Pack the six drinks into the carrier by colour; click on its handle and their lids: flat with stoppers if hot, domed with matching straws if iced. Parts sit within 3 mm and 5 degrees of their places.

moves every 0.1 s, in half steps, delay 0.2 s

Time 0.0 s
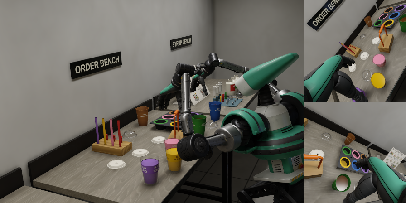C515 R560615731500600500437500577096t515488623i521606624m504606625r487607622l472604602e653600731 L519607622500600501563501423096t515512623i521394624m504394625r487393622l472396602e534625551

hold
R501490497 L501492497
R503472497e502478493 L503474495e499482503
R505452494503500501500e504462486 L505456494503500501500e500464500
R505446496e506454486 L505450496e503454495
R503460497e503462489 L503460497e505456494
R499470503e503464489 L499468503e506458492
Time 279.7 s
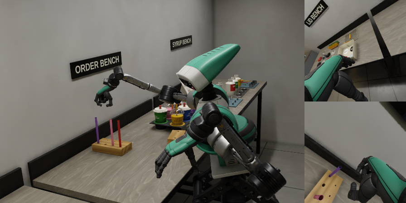C515 R422625706501600500409501541017t517524607i517570607m506544574r490540566l479539559e516616728 L516622496500600500599500490096t515512623i521394624m504394625r487393622l472396602e590638505

R471542486499496503500
R491532499
R498512501
hold
hold
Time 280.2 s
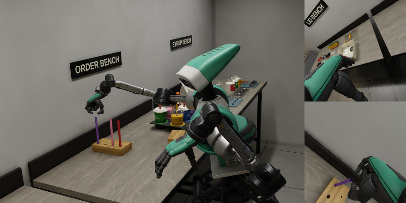C515 R412634701500600500407501536017t517524607i517570607m506544574r490540566l479539559e509617720 L516622496500600500599500490096t515512623i521394624m504394625r487393622l472396602e590638505

hold
hold
hold
R501498502
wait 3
R502512499
R502524499
R502536499
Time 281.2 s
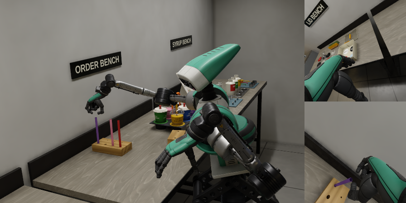C515 R412633701500600500407500536017t517524607i517570607m506544574r490540566l479539559e509617720 L516622496500600500599500490096t515512623i521394624m504394625r487393622l472396602e590638505

R502538499
R502536499
R501528502
R500516500
hold
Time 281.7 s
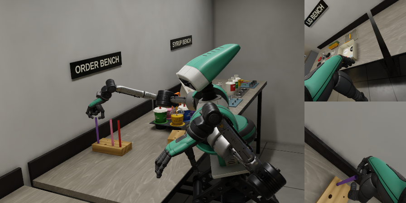C515 R413642701500600500407500536017t517524607i517570607m506544574r490540566l479539559e511622722 L516622496500600500599500490096t515512623i521394624m504394625r487393622l472396602e590638505

hold
hold
Rt501505500i501495501
hold
hold
Rt500502500i500494500
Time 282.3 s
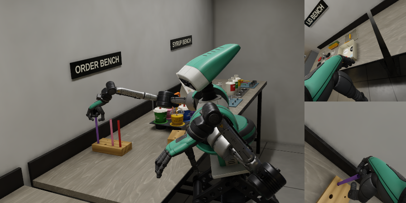C515 R413643701500600500407500536014t517526607i517568608m506544574r490540566l479539559e511622722 L516622496500600500599500490096t515512623i521394624m504394625r487393622l472396602e590638505

Ri500494500
Rt500501500
Rt500503500i501494500
Rt500504500i501494500
Rt500504500i501494500
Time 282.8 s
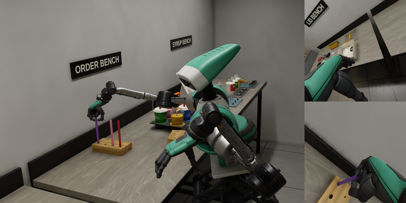C515 R413643701500600500407500536006t518530607i518559609m506544574r490540566l479539559e511622722 L516622496500600500599500490096t515512623i521394624m504394625r487393622l472396602e590638505

Rt500500499i500499499
Rm500500499
Rr500500499l500500499
hold
Rt500501500i500499500m500500499
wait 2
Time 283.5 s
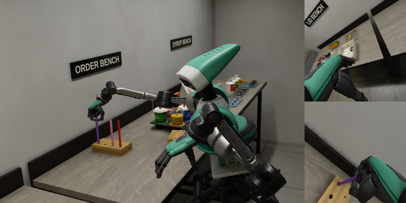C515 R413643701500600500407500536004t518531606i519556608m507544573r490540565l479539559e511622722 L516622496500600500599500490096t515512623i521394624m504394625r487393622l472396602e590638505

R500478500
R501452502
R508428506500502500500
R522424516500504500500
R550438539500510500500
